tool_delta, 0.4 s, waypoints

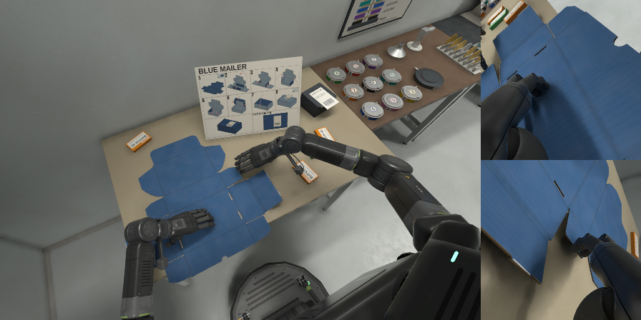R 81 857 493, -7 91 40, -91 11 -40, 96, tips 15 -36 107, 22 126 109, 4 131 108, -13 131 105, -31 125 83. L -162 888 215, 2 100 2, -89 2 -46, 96, tips 15 37 105, 21 -130 107, 4 -131 108, -13 -131 104, -31 -125 83. Base. Camera 885, 1 86 51, 100 -1 0

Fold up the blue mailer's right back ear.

R502532460499492521500t499500500i500509494m500500500r500500500l500500500 L500500506499501500500t499496503i500500500m499506503r500500500l500500500 B500500500
